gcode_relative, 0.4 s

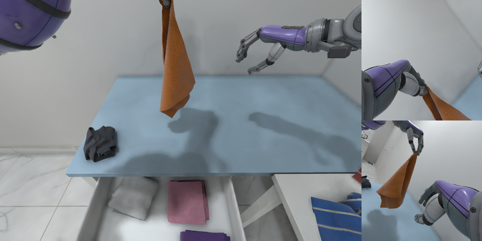R 600 -189 1079, 28 39 -88, 59 65 48, 30, tips 15 24 124, 21 69 125, 4 70 125, -12 70 122. L 624 31 1228, 57 -23 -79, -73 30 -62, 0, tips 16 -38 126, 21 -53 126, 8 -50 126, -12 -47 121. Base. Head 0 46. Camera 178 0 1279, 70 0 -72, 0 -100 0

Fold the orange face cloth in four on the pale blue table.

T1 G91 G1 X-7.3 Y0.4 Z-4.3 A5.3 B5.0 C-3.9 S30.1
T2 G91 G1 X-1.9 Y1.3 Z-0.5 A0.1 B0.0 C-7.0 S0.0
